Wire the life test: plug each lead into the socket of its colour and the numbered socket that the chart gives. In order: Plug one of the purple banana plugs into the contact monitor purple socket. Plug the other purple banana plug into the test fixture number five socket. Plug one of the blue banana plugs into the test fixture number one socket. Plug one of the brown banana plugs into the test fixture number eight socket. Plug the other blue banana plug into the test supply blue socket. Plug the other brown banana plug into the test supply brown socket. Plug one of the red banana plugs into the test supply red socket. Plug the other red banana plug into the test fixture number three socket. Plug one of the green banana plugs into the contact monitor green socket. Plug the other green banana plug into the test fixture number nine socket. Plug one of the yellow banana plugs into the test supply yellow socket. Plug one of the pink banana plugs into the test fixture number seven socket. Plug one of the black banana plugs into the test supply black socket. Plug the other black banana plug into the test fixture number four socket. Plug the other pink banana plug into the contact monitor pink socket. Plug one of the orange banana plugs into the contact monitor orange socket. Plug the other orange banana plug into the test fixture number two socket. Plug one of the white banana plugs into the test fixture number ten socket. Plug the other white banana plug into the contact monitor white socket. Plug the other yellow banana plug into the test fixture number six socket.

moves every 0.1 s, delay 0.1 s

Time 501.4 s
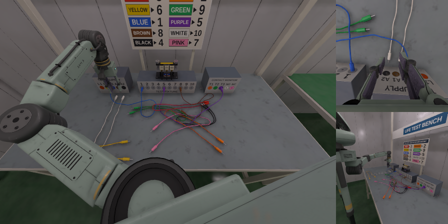C552 R429607373500600500401500489036e416565286 E482552

R565501483499489499500e501498501
R566501483500489499500e504497507
R567501483500489499500e506498511
R566501483499489499500e509497516
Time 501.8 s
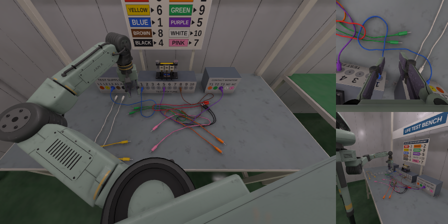C552 R457608366499600500404499473036e416564286 E482552

R566501482499488499500e512496520
R566501483500489499500e515492522
R565501483500489499500e518490524
R566501483499489499500e522490528
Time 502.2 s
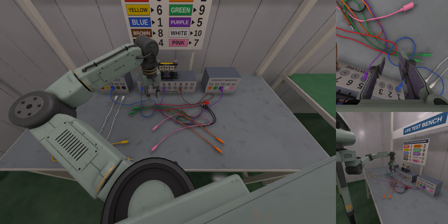C552 R484608358499600500409500458036e421562294 E482552

R567504482499488499500
R563507483500487499500
R559512484500487499500
R552516486500487499500e528497526
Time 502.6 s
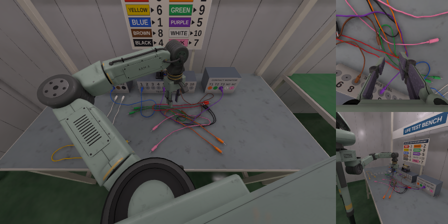C552 R512610351499600500419500442036e431558306 E482552

R536515491500490499500e521498518
R521510495500494499500
R510505498
R503502499500499499500
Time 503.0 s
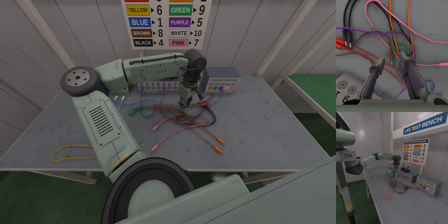C552 R526616348500600500427500432036e441557315 E482552

hold
hold
R500500501
hold
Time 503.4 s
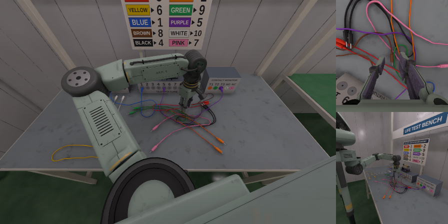C552 R526616347500600500427500432036e441557315 E482552

hold
hold
R501504500498498498482
R502509501496497497500
R502518501496497497500
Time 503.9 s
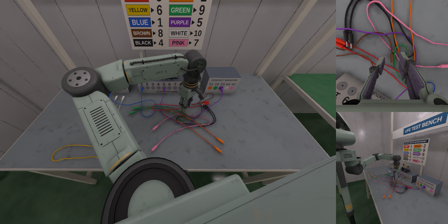C552 R526616348502600499428500431035e441558315 E482552

R501525500498498498500
R500524500499499499500
R500516500
hold
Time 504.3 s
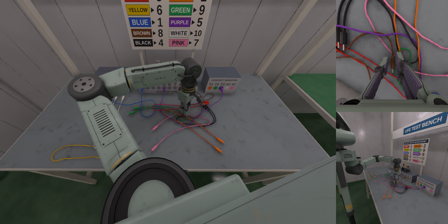C552 R526626348505600495430500429018e440566316 E482552

R500502499500500500482
hold
hold
R500501500
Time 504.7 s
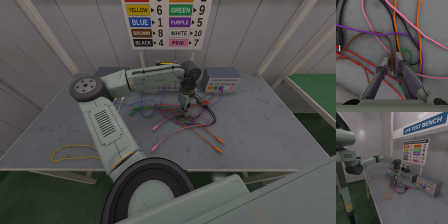C552 R526627348505600495430500429012e440566316 E482552

hold
hold
R500493500e500494499
R499484501501500500500e501488498
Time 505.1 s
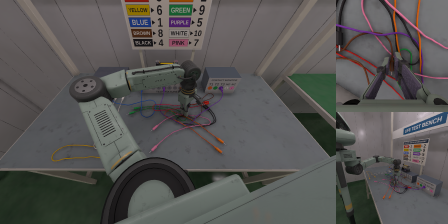C552 R526627348505600495430500429011e440565316 E482552

R494471506502500501500e499482495
R488465510502499502500
R489476508
R496493503
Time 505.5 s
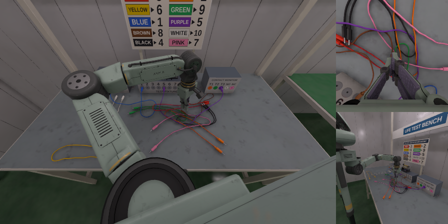C552 R524616350504600497430500428000e439559314 E482552

hold
R500500500
hold
R500502501500500500518
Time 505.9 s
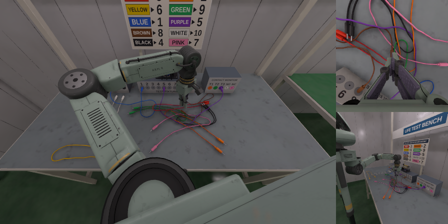C552 R523614351503600497431500428000e439558314 E482552

R500508502501500501500
R499516503502499502500
R499526503502499502500
R499530502502499502500
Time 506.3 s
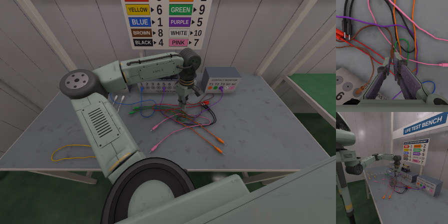C552 R522617351502600498431500428013e439559314 E482552

R500524501
R500514501
hold
R500502500500500500482
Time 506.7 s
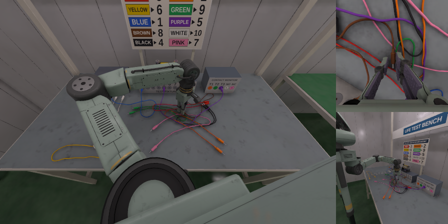C552 R522627352500600500432500427018e440564316 E482552

R500503500
Re499497499
hold
hold
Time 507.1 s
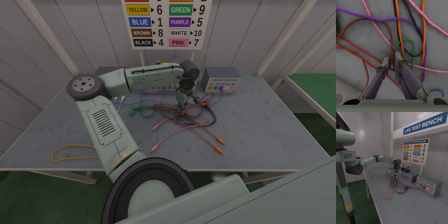C552 R522627352500600500432500427012e440563316 E482552

hold
hold
R501498501500497500500
R503495501500492500500
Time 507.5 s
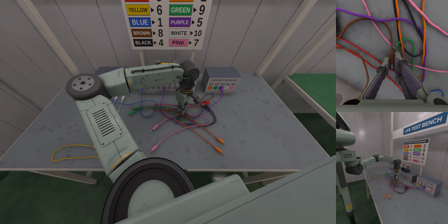C552 R522627352500600500431500427011e440563315 E482552

R508495501500483500500
R512497502500475500500
R514499503500472500500
R513500502500472500500e511492506
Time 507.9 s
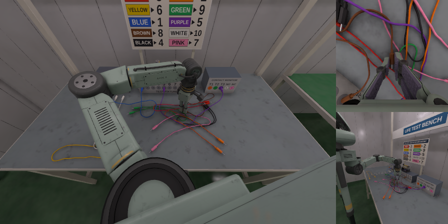C552 R525626353500600500450500413011e442562317 E482552

R509503501500480500500
R505506501501489500500
hold
R501502500500499500510
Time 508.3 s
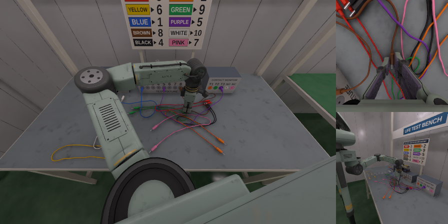C552 R529627353500600500478500402011e446560319 E482552

R500501500500500500508
hold
hold
hold
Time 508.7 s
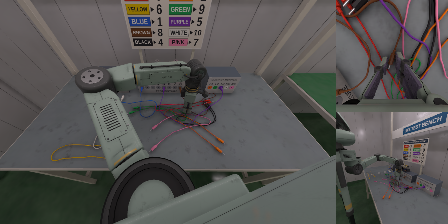C552 R530627353500600500479500402020e446560319 E482552

hold
R504501499500502500500
R509501498499504500500
R511501497499506500500
R509501497500506500500
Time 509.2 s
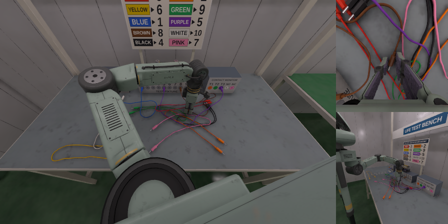C552 R532628353500600499474499403020e448561321 E482552

R506501498
hold
hold
R499500500500500500481
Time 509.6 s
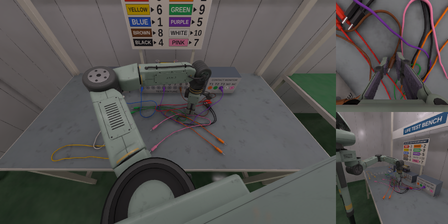C552 R534628352500600500471500404020e449561322 E482552

hold
hold
hold
hold
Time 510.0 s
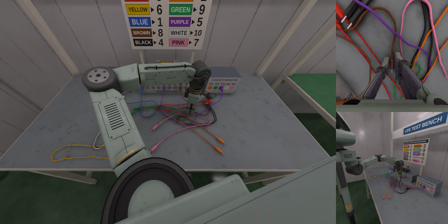C552 R534628352500600500471500404012e449561322 E482552

hold
hold
hold
R500500500500500499510
hold
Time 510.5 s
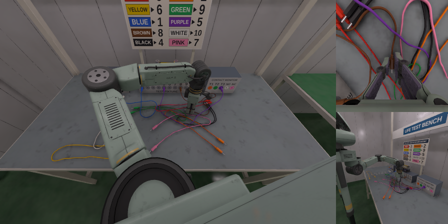C552 R534628352500600500471500404011e449561322 E482552

hold
R501500500
R502500499
R504500499
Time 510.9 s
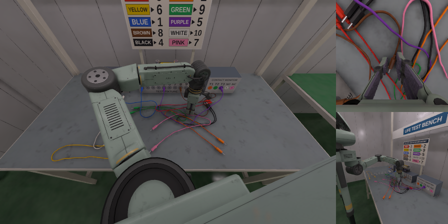C552 R534628352500600500471500404022e449561321 E482552

R505500499
R505500499
hold
R501500499
